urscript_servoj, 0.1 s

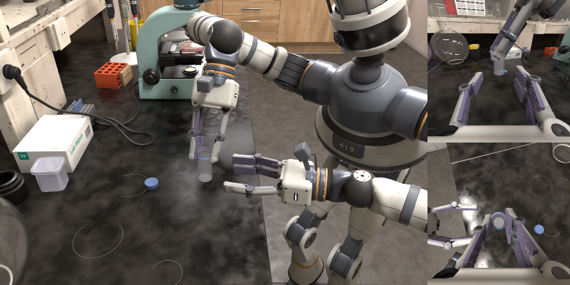R joints 155 41 82 104 -80 -72 -143, 504 -110 142, 48 25 -84, 46 -89 0, 26. L joints 117 45 87 125 2 19 86, 475 -49 99, 50 -86 -9, -87 -50 0, 63. Torso joints 323. Camera 866 307 539, -56 -61 -56, -73 69 -1
servoj([2.7014, 0.7175, 1.4301, 1.8153, -1.3928, -1.2632, -2.4888]) # right
rq_move(200) # right
servoj([2.0448, 0.7938, 1.5101, 2.1734, 0.0330, 0.3370, 1.4955]) # left
rq_move(122) # left
set_torso([0.323])

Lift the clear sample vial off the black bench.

servoj([2.6956, 0.7037, 1.4375, 1.8119, -1.3794, -1.2520, -2.5169]) # right
rq_move(254) # right
servoj([2.0224, 0.7745, 1.5194, 2.1815, 0.0181, 0.3946, 1.4979]) # left
